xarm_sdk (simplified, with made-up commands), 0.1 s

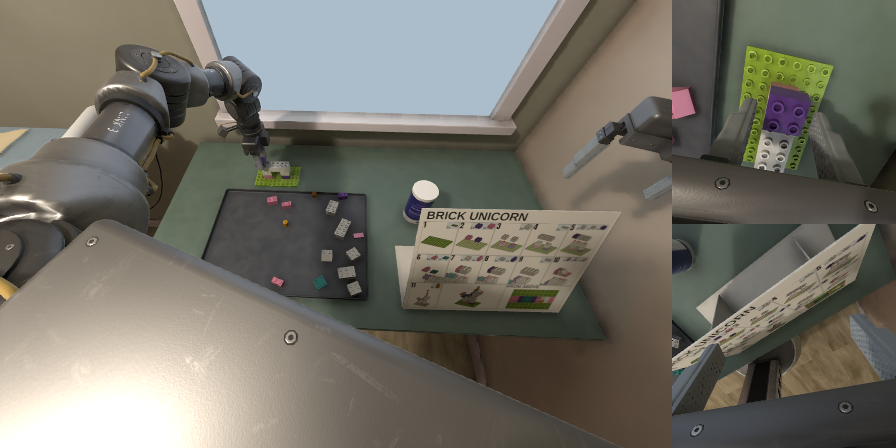R 543 -287 387, 0 0 -100, 0 -100 0, 110. L 599 513 82, 0 0 -100, 93 36 0, 47. Head 23 58. Camera 113 27 693, 48 20 -85, 39 -92 0
right.set_servo_cartesian([543.3, -287.0, 387.1, -180.0, 0.0, 0.0])
right.set_gripper_position(850)
left.set_servo_cartesian([599.1, 512.9, 81.6, 179.8, -0.2, 111.0])
left.set_gripper_position(366)
head.move(22.9, 58.4)

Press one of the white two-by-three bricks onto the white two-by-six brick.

right.set_servo_cartesian([543.3, -287.0, 387.0, -180.0, 0.0, 0.0])
left.set_servo_cartesian([598.3, 512.6, 88.3, 179.9, -0.1, 111.0])
